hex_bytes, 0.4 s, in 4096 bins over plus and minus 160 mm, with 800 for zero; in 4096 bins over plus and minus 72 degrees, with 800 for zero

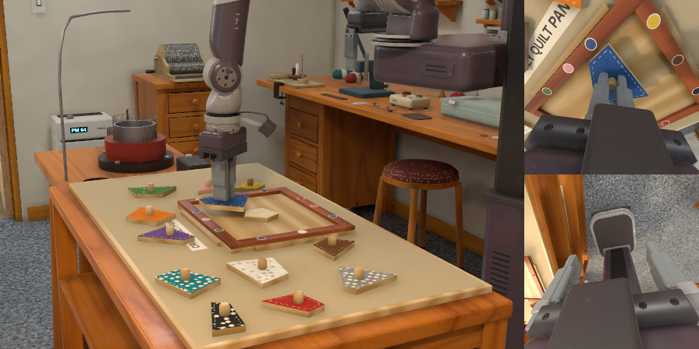R 253 178 1737, 0 100 0, 77 0 63, 94. L -72 378 1296, 0 100 0, 48 0 88, 13. Base. Camera 1281, 0 26 97, 100 0 0

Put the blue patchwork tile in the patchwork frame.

8008008008008008000008007F3817800800800FFF800800800
